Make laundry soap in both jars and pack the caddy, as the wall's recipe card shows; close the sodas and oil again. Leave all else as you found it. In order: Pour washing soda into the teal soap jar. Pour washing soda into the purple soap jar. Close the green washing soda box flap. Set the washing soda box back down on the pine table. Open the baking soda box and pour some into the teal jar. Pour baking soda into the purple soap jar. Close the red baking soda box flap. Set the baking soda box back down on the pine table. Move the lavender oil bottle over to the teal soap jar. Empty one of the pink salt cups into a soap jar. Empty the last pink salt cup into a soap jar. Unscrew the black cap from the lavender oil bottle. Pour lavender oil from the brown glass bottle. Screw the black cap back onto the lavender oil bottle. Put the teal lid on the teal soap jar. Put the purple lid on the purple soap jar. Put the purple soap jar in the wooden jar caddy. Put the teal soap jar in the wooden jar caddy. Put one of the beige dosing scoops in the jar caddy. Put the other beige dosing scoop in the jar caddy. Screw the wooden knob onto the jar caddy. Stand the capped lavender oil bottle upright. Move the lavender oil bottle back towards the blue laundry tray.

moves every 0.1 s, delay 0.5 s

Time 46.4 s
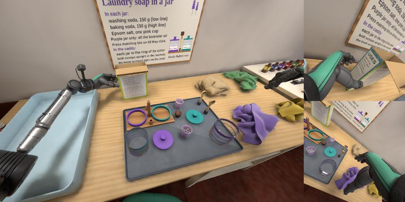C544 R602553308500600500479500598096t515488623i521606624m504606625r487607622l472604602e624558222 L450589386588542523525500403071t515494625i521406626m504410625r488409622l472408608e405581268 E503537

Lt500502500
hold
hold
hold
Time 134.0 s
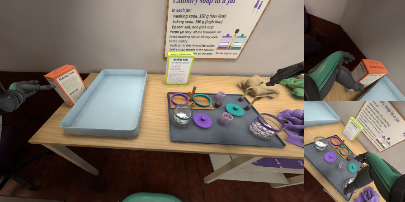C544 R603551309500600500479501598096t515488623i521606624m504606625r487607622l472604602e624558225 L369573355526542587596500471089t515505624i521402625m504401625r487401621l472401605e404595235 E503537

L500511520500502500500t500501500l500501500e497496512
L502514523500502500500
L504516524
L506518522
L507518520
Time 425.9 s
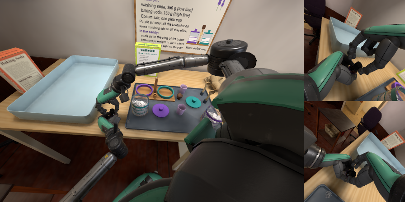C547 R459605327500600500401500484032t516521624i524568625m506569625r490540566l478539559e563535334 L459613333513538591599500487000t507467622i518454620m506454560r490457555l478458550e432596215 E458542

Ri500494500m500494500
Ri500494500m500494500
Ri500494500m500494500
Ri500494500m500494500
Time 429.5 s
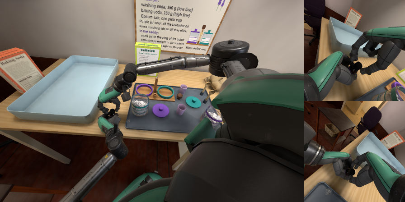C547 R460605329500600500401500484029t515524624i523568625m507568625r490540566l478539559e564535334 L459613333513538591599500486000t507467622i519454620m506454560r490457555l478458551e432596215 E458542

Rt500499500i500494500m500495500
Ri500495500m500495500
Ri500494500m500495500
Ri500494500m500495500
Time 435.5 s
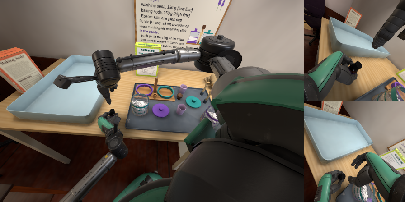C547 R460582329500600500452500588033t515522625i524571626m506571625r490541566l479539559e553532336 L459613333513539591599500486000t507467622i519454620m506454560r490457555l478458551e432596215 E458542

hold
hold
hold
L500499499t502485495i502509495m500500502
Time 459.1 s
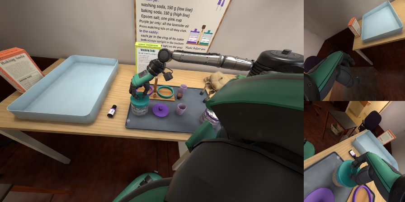C547 R493594344500600501402500478014t516531624i525559625m507562624r490543556l478542551e591534319 L369547230501600500545500411029t515483624i515422625m506456574r490460566l478461559e404547145 E458542

R500500500
hold
hold
hold
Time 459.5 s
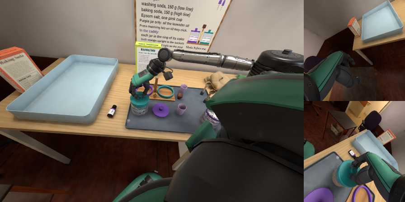C547 R493593344500600501402500478014t516531624i525559625m507562625r490543556l478542551e591534318 L369547230501600500545500411029t515483624i515422625m506456574r490460566l478461559e404547144 E458542

Rt503528488i497485494m499487494
Rt501513496i498493498m500494498
Rt500499500i500501500m501500500
Rm500501500
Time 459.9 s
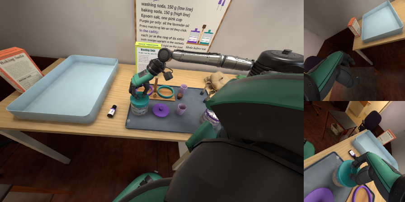C547 R493593344500600501402500478014t515531624i525560625m506562625r490543556l478542551e591534318 L369547230501600500545500411029t515483624i515422625m506456574r490460566l478461559e404547144 E458542

Rt500499500i500502500m500502500
Rt500499500i500502500m500502500
Rt500497500i500504500m500504500
Rt500491500i500512500m500509500r500498504l500499504
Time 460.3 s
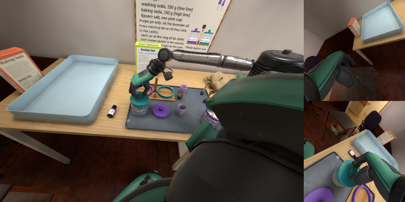C547 R493593344500600501402500478016t515530624i525560626m506563625r490543556l478542551e591534318 L369547230501600500545500411029t515483624i515422625m506456574r490460566l478461559e404547144 E458542

Rt500491500i499514499m500510500l500499503
Ri499511499m500506500r500498507l501498505
Ri499504500r500500504l500500503
Ri499499500r500500502l500500503
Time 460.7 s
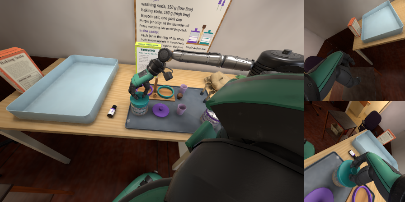C547 R493594344500600501402500478021t515528624i525563626m506566625r490543556l478542551e591534318 L369547230501600500545500411029t515483624i515422625m506456574r490460566l478461559e404547144 E458542

Rr500500502l500500502
R501501499i500498500r500500502
R502503499r500500502l501500501
R503495499499500500500r500500502l501500501
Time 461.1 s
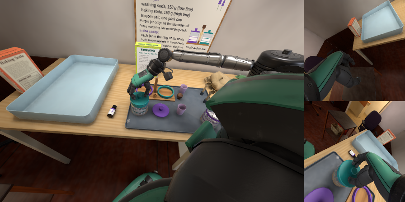C547 R493594344500600501402500478041t515520624i524577625m506575625r490541562l478540556e591534318 L369547230501600500545500411029t515483624i515422625m506456574r490460566l478461559e404547144 E458542

R502483499
R501478500l500499501
R500483500
R500490500
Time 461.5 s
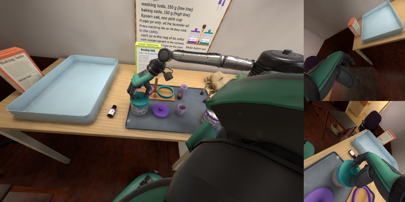C547 R494594344500600501402500478040t515520624i524575625m506575625r490541564l478540558e592534318 L369547230501600500545500411029t515483624i515422625m506456574r490460566l478461559e404547144 E458542

hold
hold
hold
hold
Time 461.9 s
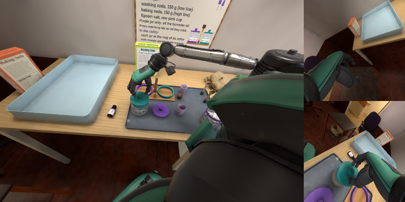C547 R494587344500600500402500478040t515519624i524574625m506575625r490541566l478539559e593533317 L369547230501600500545500411029t515483624i515422625m506456574r490460566l478461559e404547144 E458542

B501501496
B504504486
B508508474
B511512463
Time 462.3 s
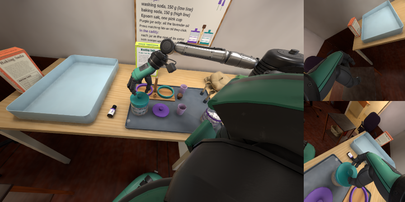C547 R494586344500600500402500478040t515519624i524574625m506575625r490541566l478539559e593533317 L369547230501600500545500411029t515483624i515422625m506456574r490460566l478461559e404547144 E458542

B514515454
B517517445
B520519437
R500500501 B521520430
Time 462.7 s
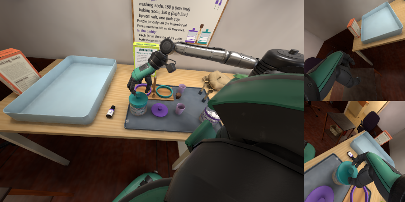C547 R494586344499600500402499478040t515519624i524574625m506575625r490541566l478539559e592533317 L369547230500600500545500411029t515483624i515422625m506456574r490460566l478461559e403547144 E458542

B523522425
B524523423
B524523422
B524522423
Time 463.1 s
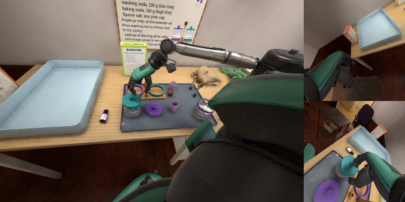C547 R494586344500600500402500478040t515519624i524574625m506575625r490541566l478539559e592533317 L369547230501600500545500411029t515483624i515422625m506456574r490460566l478461559e404547145 E458542

B523522425
B522521429
B520519435
B517517443
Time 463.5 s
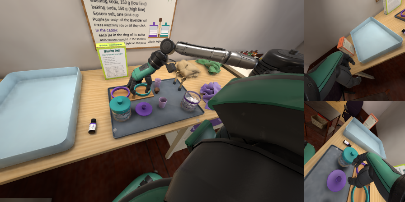C547 R494586344500600500402500478040t515519624i524574625m506575625r490541566l478539559e593533317 L369547230501600500545500411029t515483624i515422625m506456574r490460566l478461559e404547145 E458542

B514515451
B512512461
B509509472
B505505483
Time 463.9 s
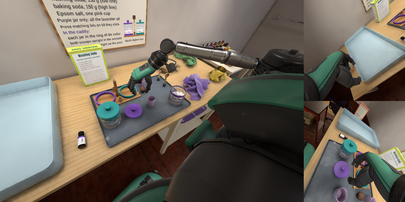C547 R494586344500600500402500478040t515519624i524574625m506575625r490541566l478539559e593533317 L369547230501600500545500411029t515483624i515422625m506456574r490460566l478461559e404547144 E458542

hold
hold
hold
hold
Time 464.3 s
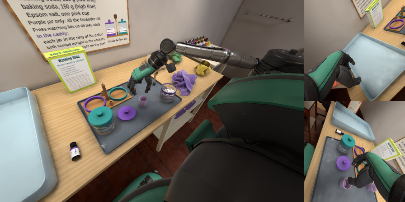C547 R494586344500600500402500478040t515519624i524574625m506575625r490541566l478539559e593533317 L369547230501600500545500411029t515483624i515422625m506456574r490460566l478461559e404547144 E458542

hold
hold
hold
hold
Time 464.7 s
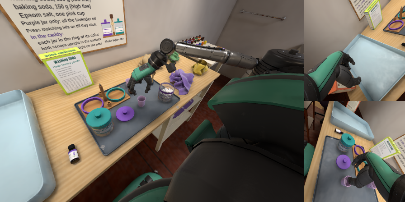C547 R494586344499600500402499478040t515519624i524574625m506575625r490541566l478539559e592533317 L369547230501600500545500411029t515483624i515422625m506456574r490460566l478461559e404547144 E458542

hold
hold
hold
hold
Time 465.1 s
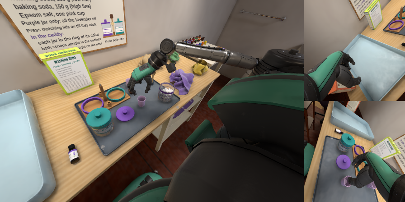C547 R494586344500600500402500478040t515519624i524574625m506575625r490541566l478539559e593533317 L369547230501600500545500411029t515483624i515422625m506456574r490460566l478461559e404547144 E458542

hold
R494504497t500499500i500501500m500501500
R487508494
R477515490
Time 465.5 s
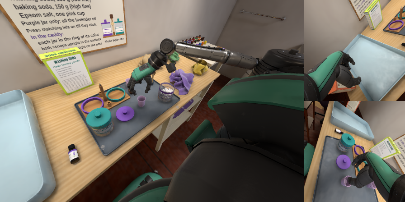C547 R494586344500600500402500478040t515519624i524574625m506575625r490541566l478539559e593533317 L369547230501600500545500411029t515483624i515422625m506456574r490460566l478461559e404547144 E458542

R469520486500501500500
R467522482
R469520481
R477515485
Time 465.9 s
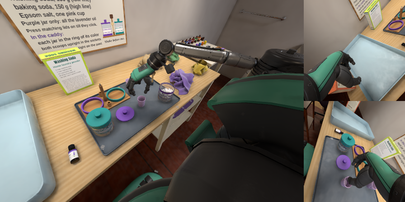C547 R491587343500600500402500478041t515519624i524575625m506575625r490541566l478539559e591533319 L369547230501600500545500411029t515483624i515422625m506456574r490460566l478461559e404547144 E458542

R486509490
R494505495
R498501498500499500500
hold
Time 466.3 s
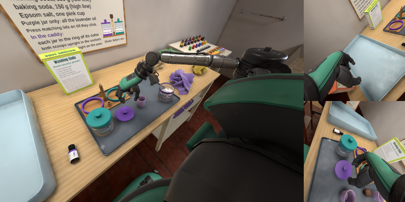C547 R478596336500600499402500479042t515518624i524575625m506576625r490541566l478539559e582536325 L369547230501600500545500411029t515483624i515422625m506456574r490460566l478461559e404547144 E458542

hold
hold
hold
R501506501
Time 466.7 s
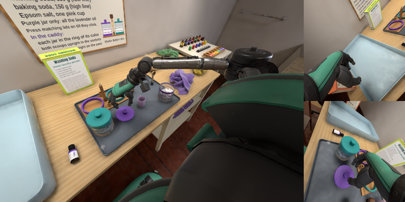C547 R474599333500600500402500478042t515518624i524575625m506576625r490541566l478539559e578537327 L369547230501600500545500411029t515483624i515422625m506456574r490460566l478461559e404547144 E458542

R501513502
R502521502501501500500
R502526502
R502523501
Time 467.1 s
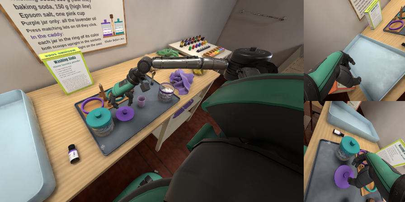C547 R474599333500600500403500478042t515518624i524575625m506576625r490541566l478539559e578537327 L369547230501600500545500411029t515483624i515422625m506456574r490460566l478461559e404547144 E458542

R501518501
R500512501
R500507500
hold
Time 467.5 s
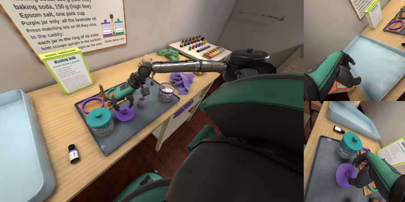C547 R475607334500600501402500479042t515518624i524575625m506576625r490541566l478539559e578539328 L369547230501600500545500411029t515483624i515422625m506456574r490460566l478461559e404547144 E458542

hold
hold
hold
hold
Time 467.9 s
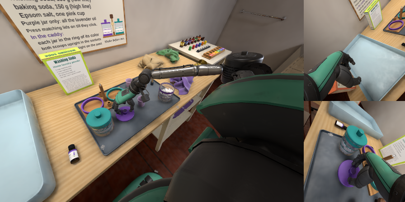C547 R475613334500600500402500479042t515518624i524575625m506576625r490541566l478539559e577540328 L369547230501600500545500411029t515483624i515422625m506456574r490460566l478461559e404547144 E458542

hold
hold
hold
hold
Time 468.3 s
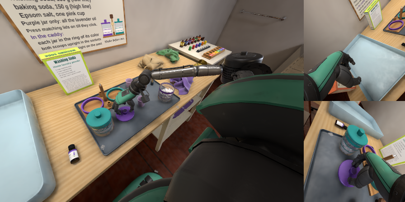C547 R475613334500600501402500479042t515518624i524575625m506576625r490541566l478539559e577540328 L369547230501600500545500411029t515483624i515422625m506456574r490460566l478461559e404547144 E458542

hold
Rt500502500i500498500m500498500
Rt500505500i500496500m500495500
Ri500496500
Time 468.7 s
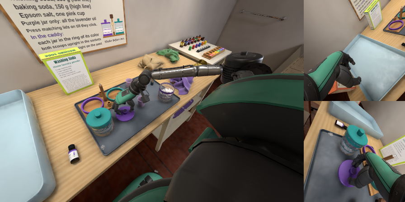C547 R475613334500600501402500479042t515518624i524575625m506576625r490541566l478539559e577540328 L369547230501600500545500411029t515483624i515422625m506456574r490460566l478461559e404547144 E458542

Rt500505500i500496500m500495500
Rt500504500i500496500m500495500
Rt500504500i500496500m500495500
Rt500504500i500496500m500495500
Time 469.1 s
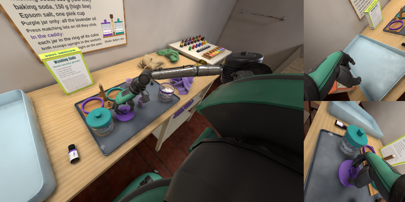C547 R475613334500600501402500479038t515520624i524573625m506573625r490541566l478539559e577540328 L369547230501600500545500411029t515483624i515422625m506456574r490460566l478461559e404547144 E458542

Rt500504500i500496500m500495500
Rt500504500i500496500m500495500
Rt500502500i500496500m500499500
Rt500499500i500496500m500501500
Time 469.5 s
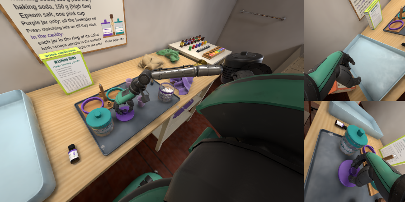C547 R475613334500600501402500479027t515526624i524568625m506567625r490541566l478539559e577540328 L369547230501600500545500411029t515483624i515422625m506456574r490460566l478461559e404547144 E458542

Ri500498500
Rt501513497i499496499m500493498r500500499
Rt502524492i498492497m499488495r500500497l501501497
Rt502522493m499490496
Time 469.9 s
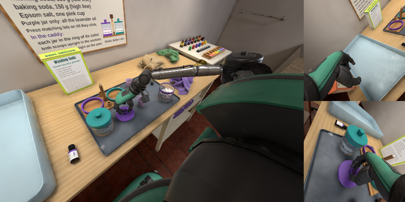C547 R475613334500600501402500479020t515528625i524564625m506563626r490541566l478539559e577540328 L369547230501600500545500411029t515483624i515422625m506456574r490460566l478461559e404547144 E458542

Rt502523492i498490496m500489495r500500497
Ri499489496r500500497l501501498
Rt501523492m500488495l500500498
Rt501524491r500500497l500500498
